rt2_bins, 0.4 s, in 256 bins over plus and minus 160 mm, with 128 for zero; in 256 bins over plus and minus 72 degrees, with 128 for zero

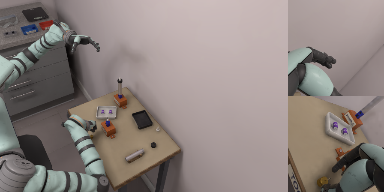R 419 15 856, 0 0 -100, 91 42 0, 16, tips 12 19 105, 12 59 105, 6 36 62. L 470 74 1316, -31 -95 -4, -95 31 -3, 81, tips 13 10 103, 18 -89 104, 3 -89 105. Base. Camera 173 -765 1905, 42 58 -70, 84 -55 5

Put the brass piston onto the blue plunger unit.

0 127 128 114 128 128 128 205 128 128 128 128 128 128 128 128 128 128 128 128 128 128 128 0 128 128 128 128 128 128 128 128 128 128 128 128
